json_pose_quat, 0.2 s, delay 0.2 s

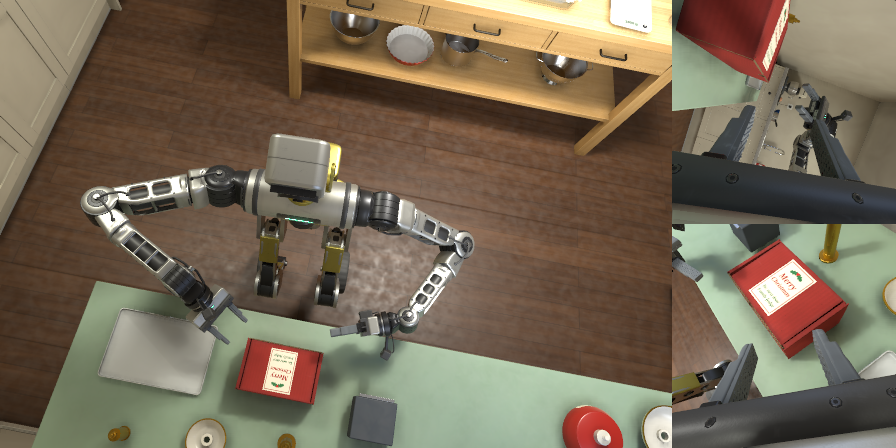R 405 -125 184, 36 62 -70, 88 -48 3, 60. L 369 144 135, 30 -95 -9, 12 -6 99, 60. Base. Camera 561 74 1428, -37 2 -93, -13 99 8
{"right": {"position": [0.405, -0.125, 0.184], "rotation": [0.186, -0.788, -0.476, -0.342], "gripper": 0.060}, "left": {"position": [0.369, 0.144, 0.135], "rotation": [0.671, 0.723, 0.148, 0.067], "gripper": 0.060}, "base": [0.000, 0.000, 0.000]}

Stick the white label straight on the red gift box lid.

{"done": true}
